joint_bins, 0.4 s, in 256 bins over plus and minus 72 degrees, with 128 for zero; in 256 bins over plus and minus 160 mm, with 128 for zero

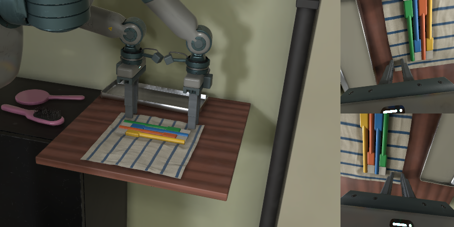R joints 97 -16 133 98 88 48 9, 575 -385 18, 0 -1 -100, 100 4 0, 25. L joints 75 -10 -101 66 -101 77 -9, 567 -185 18, 0 0 -100, -100 -4 0, 25. Torso joints 799. Base. Camera -622 -663 641, 86 25 -44, 31 -95 5

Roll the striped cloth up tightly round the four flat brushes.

128 128 128 127 128 128 128 50 128 128 128 127 128 128 128 49 128 128 128 128
